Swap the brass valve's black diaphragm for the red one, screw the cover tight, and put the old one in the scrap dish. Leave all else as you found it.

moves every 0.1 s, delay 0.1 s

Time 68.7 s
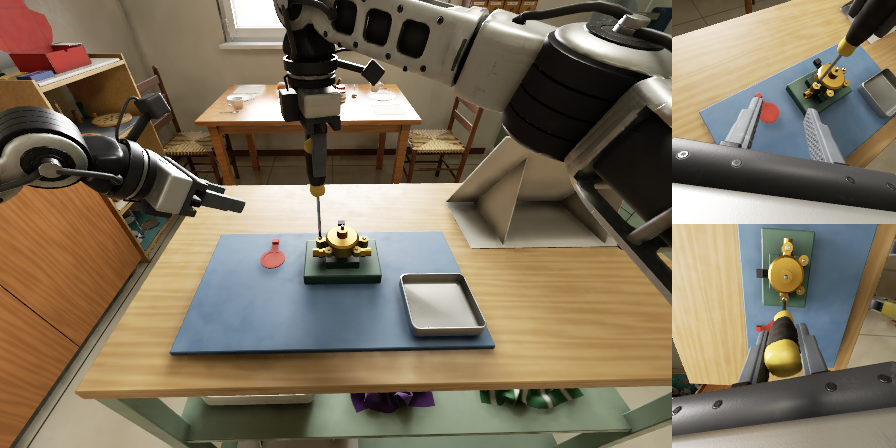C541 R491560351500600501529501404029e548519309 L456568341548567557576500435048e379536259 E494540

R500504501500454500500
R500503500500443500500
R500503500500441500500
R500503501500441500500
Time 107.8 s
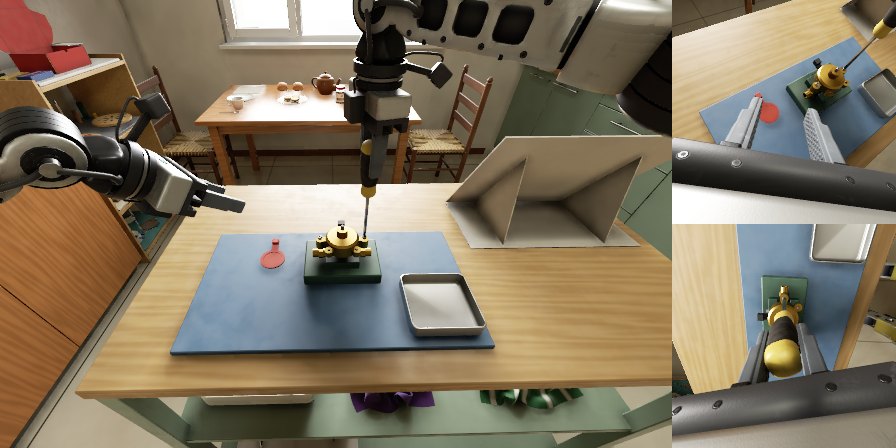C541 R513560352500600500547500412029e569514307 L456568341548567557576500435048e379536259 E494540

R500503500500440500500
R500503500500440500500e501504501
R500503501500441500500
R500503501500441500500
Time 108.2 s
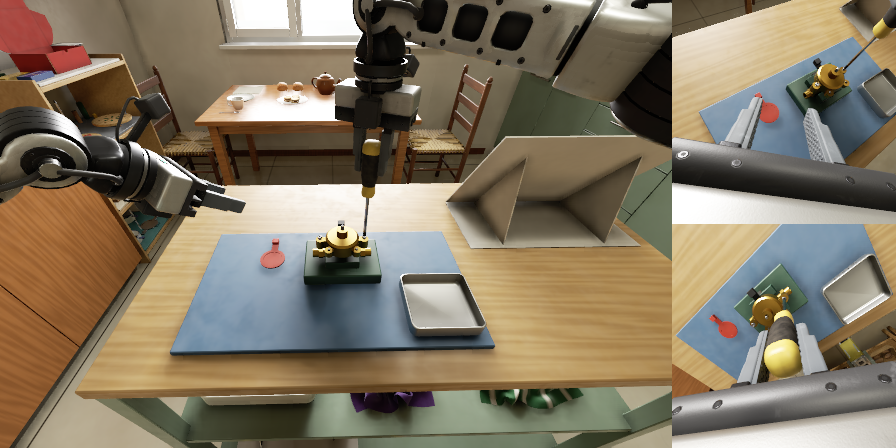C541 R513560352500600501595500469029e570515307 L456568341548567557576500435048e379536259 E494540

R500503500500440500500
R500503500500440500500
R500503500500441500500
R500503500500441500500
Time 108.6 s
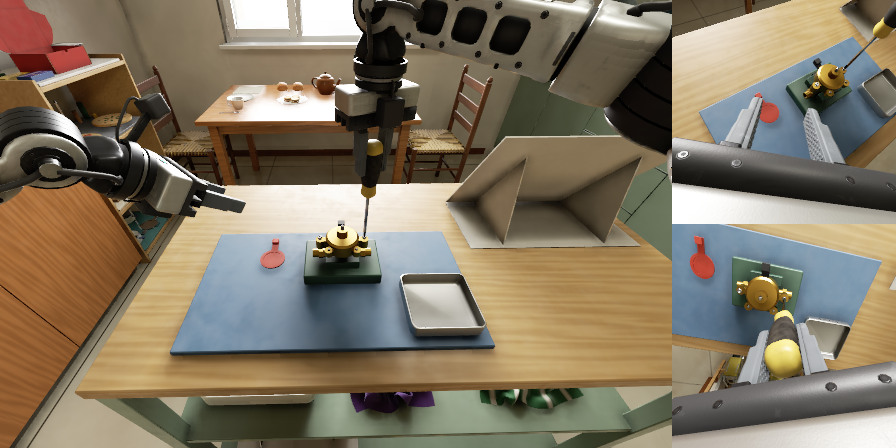C541 R513560352500600500585500553029e570517308 L456568341548567557576500435048e379536259 E494540

R500503500500440500500
R500503501500440500500
R500503501500440500500
R500503500500441500500
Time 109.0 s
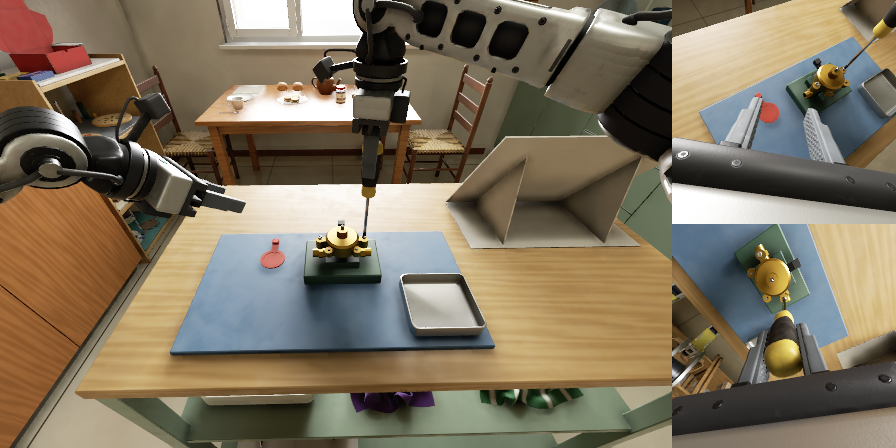C541 R513560352500600500513500599029e570519308 L456568341548567557576500435048e379536259 E494540

R500503500500441500500e501501500
R500503500500440500500
R500503500499440500500
R500503501499440500500
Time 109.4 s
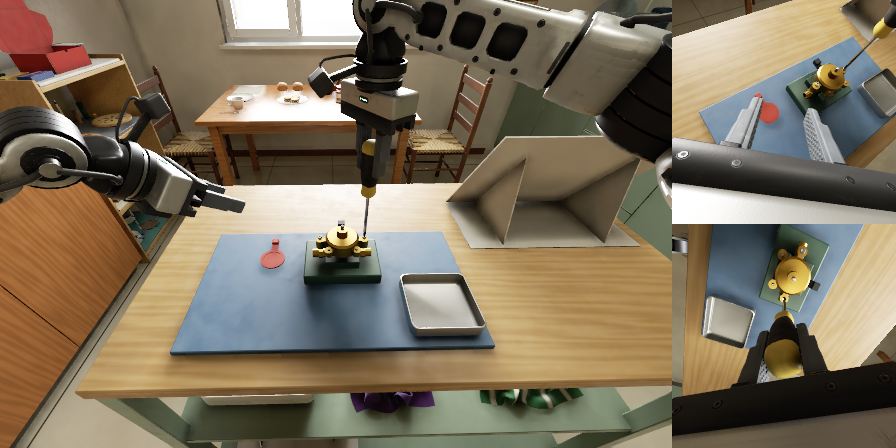C541 R513560352500600500424500565029e570520309 L456568341548567557576500435048e379536259 E494540

R500503500500440500500
R500503500500441500500
R500503500499445500500
R500503501499465500500
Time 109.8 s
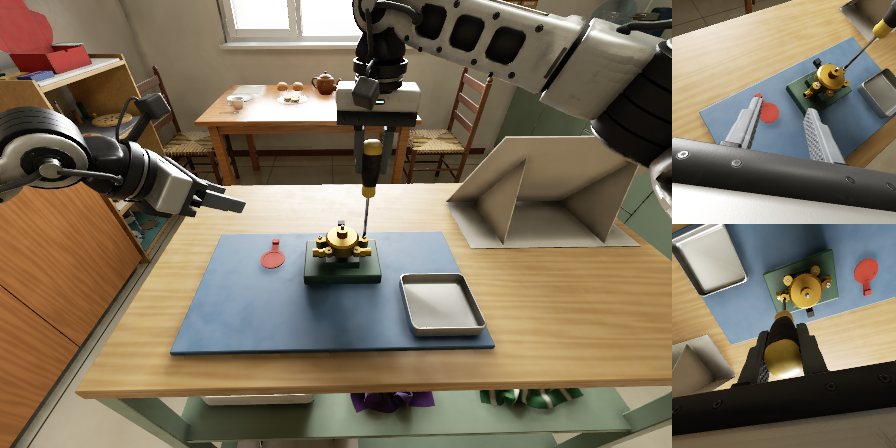C541 R513560352500600500401500484029e569521309 L456568341548567557576500435048e379536259 E494540

R500503500500486500500
hold
hold
R500500500
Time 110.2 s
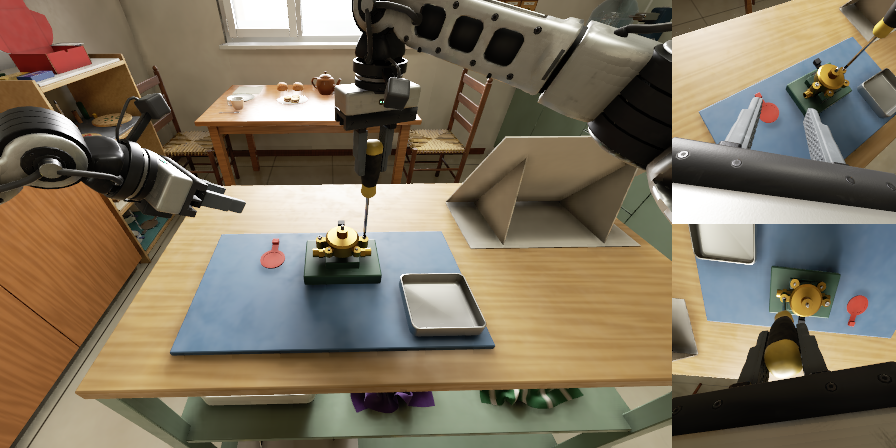C541 R513560352500600500407501464029e569521309 L456568341548567557576500435048e379536259 E494540

R500496500499504500500
R500496500499524500500
R500497500500546500500
R500499500501556500500
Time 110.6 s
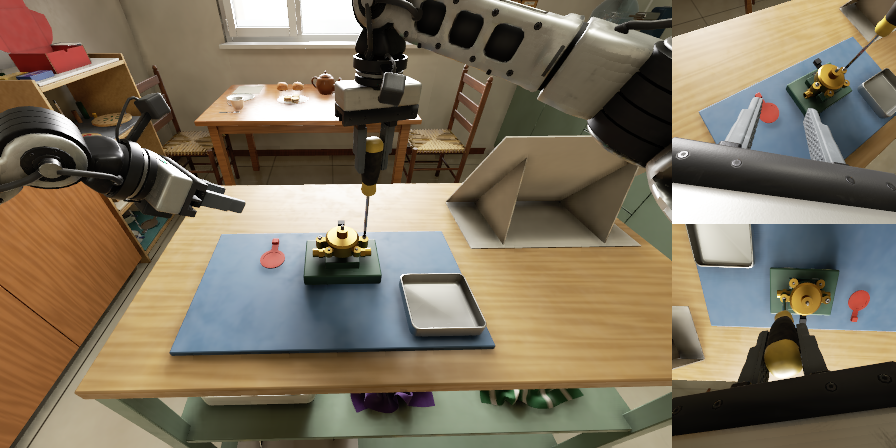C541 R513559351500600499401500488029e569520309 L456568341548567556576500435048e379536259 E494540

R500500500500558500500
R500500500500558501500e501495499
R500500500500559501500
R500499500500559500500
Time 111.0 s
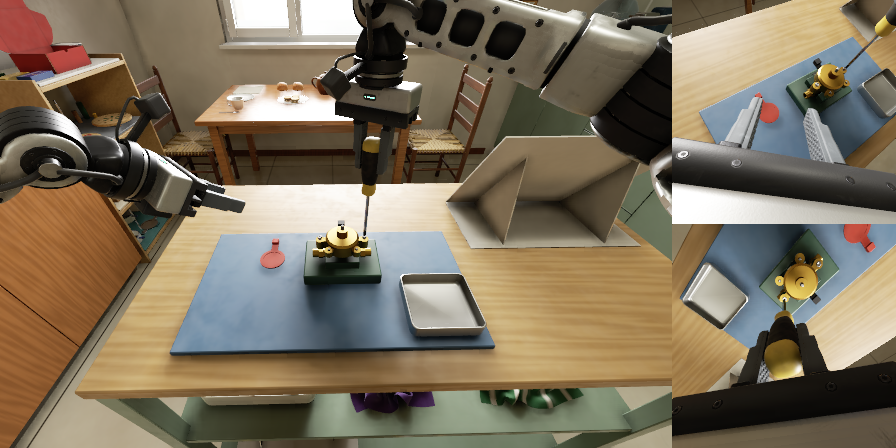C541 R513559352500600500427500568029e570518308 L456568341548567556576500435048e379536259 E494540

R500500500500558500500
R499500500500558500500
R500500500500559500500
R500499501500559500500
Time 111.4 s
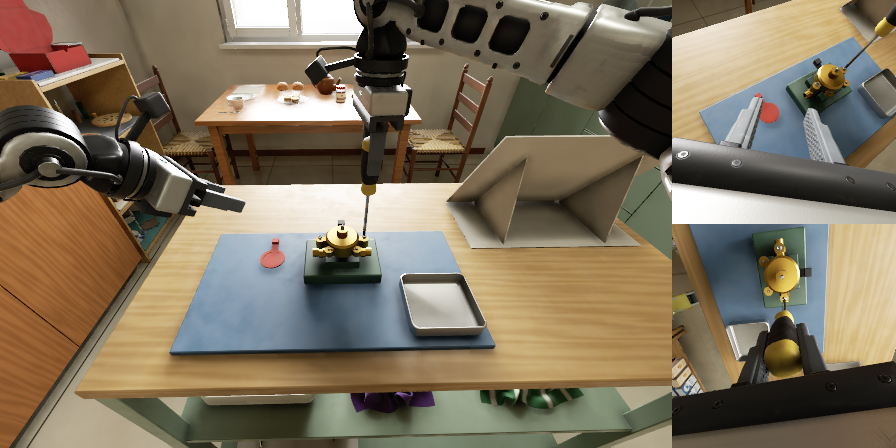C541 R513559351500600500495500600029e569518308 L456568341548567557576500435048e379536259 E494540

R500499501500558500500
R500500500500558500500
R500500500500558500500e501494498
R500500500500558500500
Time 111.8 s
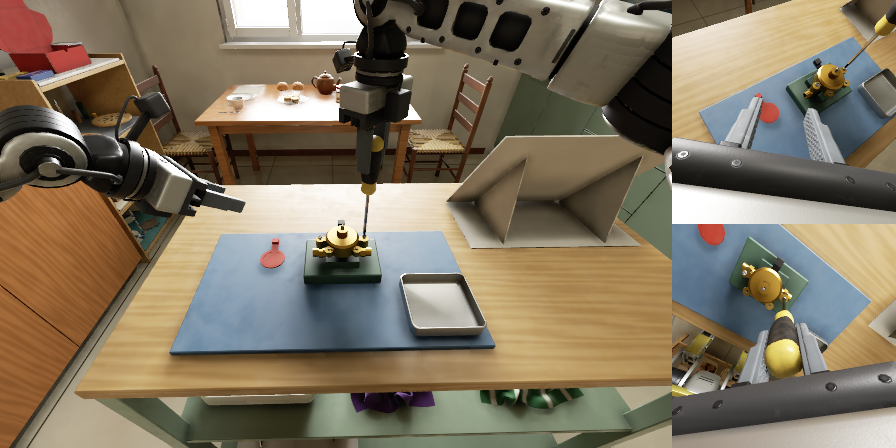C541 R513559352500600500574500568029e569517308 L456568341548567557576500435048e379536259 E494540

R500499500500559500500
R500500500500559500500
R500500500500558500500
R501500500500558500500
